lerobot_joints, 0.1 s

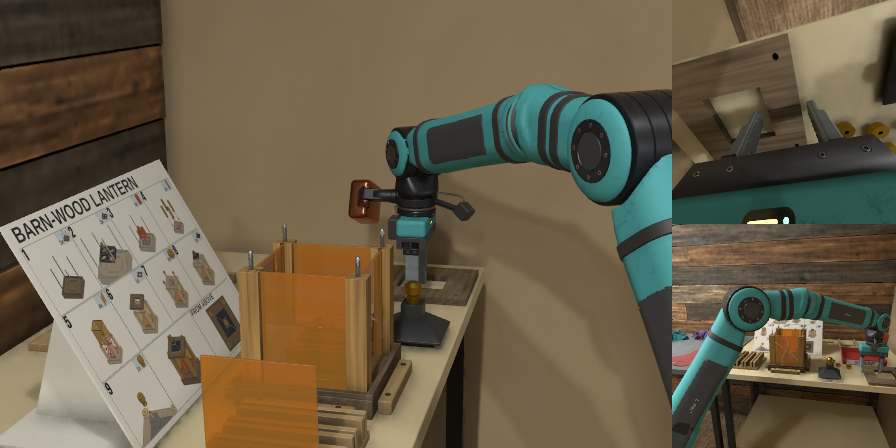R joints 44 28 76 0 76 -54, 679 -607 27, 0 -1 -100, -16 99 -1, 62. Camera 160 847 518, 40 -88 -24, -91 -41 -2
{"j1.pos": 44.4, "j2.pos": 27.9, "j3.pos": 76.0, "j4.pos": -0.4, "j5.pos": 75.6, "j6.pos": -53.7, "grip.pos": 56}

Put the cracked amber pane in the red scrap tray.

{"j1.pos": 44.0, "j2.pos": 26.6, "j3.pos": 74.2, "j4.pos": -0.4, "j5.pos": 78.8, "j6.pos": -49.8, "grip.pos": 22}
